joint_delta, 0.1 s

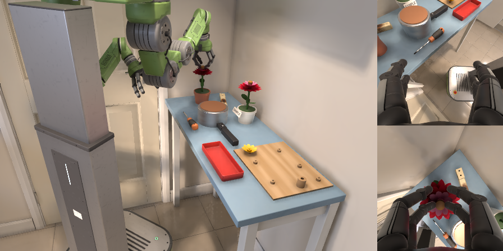R joints -10 24 66 25 42 -122 132, 673 -94 218, 28 5 -96, 18 -98 0, 27, tips 18 -22 147, 18 22 146, -18 16 144, -18 -17 145. L joints 2 -31 54 101 163 156 137, 364 37 150, -1 -69 -73, -100 0 2, 126, tips 18 74 147, 18 -74 147, -18 -74 147, -18 74 147. Torso joints 735. Base. Camera -639 -762 644, 76 44 -48, 51 -86 2

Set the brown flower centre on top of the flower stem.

R500505505495504493504499t500500500i500500500m500499500r500502499 B500500500
